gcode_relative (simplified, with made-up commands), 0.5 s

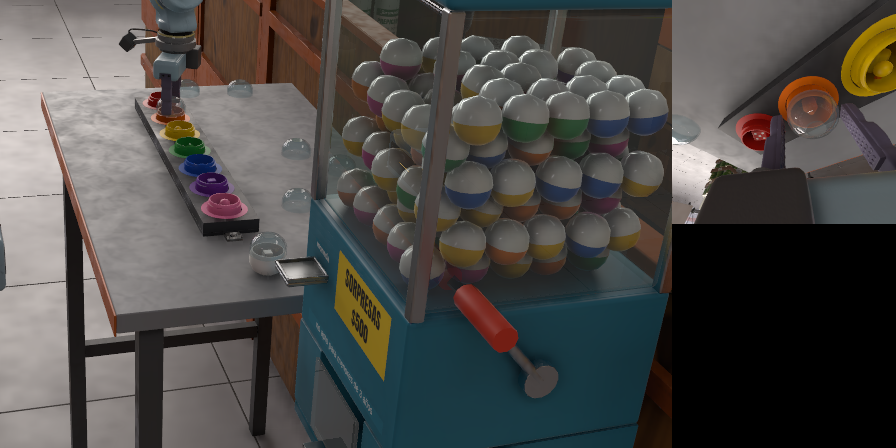R 513 357 53, -1 0 -100, -42 -91 0, 57. Base. Camera 111 -1442 703, 34 83 -43, 94 -34 8

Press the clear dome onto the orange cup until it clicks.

G91 G1 X-5.6 Y-10.8 Z22.2 A-0.2 B0.1 C0.1 S18.3
